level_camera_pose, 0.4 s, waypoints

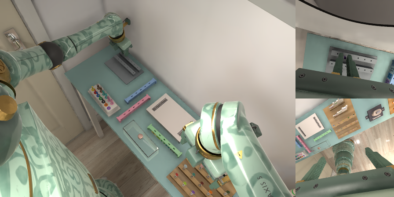R 127 565 156, 0 100 0, 48 0 -88, 110. L -102 879 762, 16 98 14, 68 -1 -73, 11. Base. Camera 932, 1 87 50, 100 -1 0
R532641289500600500548500412110 L475720440516598514568499427011 B500500500

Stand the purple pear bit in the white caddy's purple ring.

L475722440
